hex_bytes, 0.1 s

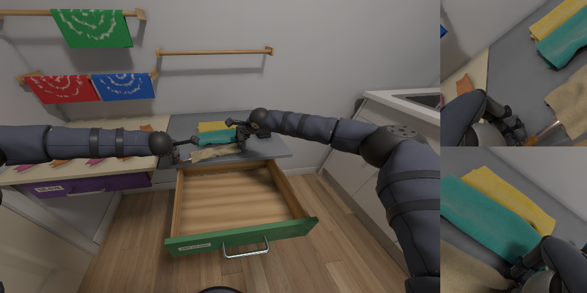R 89 434 551, -8 100 -1, -16 0 99, 0, tips 15 39 125, 24 50 125, 6 47 125, -10 41 60, -21 40 54. L -189 439 455, -2 99 11, 26 11 -96, 0, tips 15 -44 124, 24 -52 125, 6 -51 125, -10 -42 58, -22 -41 53. Base. Head 0 39. Camera 1255, 0 63 78, 100 0 0

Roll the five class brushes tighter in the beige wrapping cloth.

800800800800800800FFF800800800800800800800800800800800800800800800829805800800800800FFF80A7E37FE80080080080680E8007F47FC7F8800800800800800800800800
